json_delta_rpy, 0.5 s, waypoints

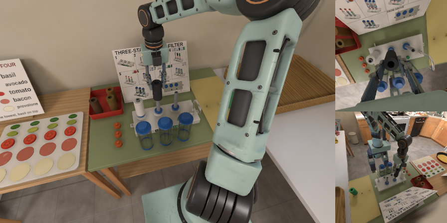R 520 21 242, -1 0 -100, -1 -100 0, 44. Base. Head -15 52. Camera -8 115 715, 60 -16 -78, -26 -96 0

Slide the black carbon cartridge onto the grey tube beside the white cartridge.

{"arm": {"position": {"x": 0.0, "y": 0.5, "z": -81.3}, "rotation": {"roll": 0.0, "pitch": -0.1, "yaw": 0.0}, "grip": 0.24}, "base": {"forward": -0.1, "left": 0.0, "turn_left": 0.0}, "head": {"pan": 0.1, "tilt": -0.1}}
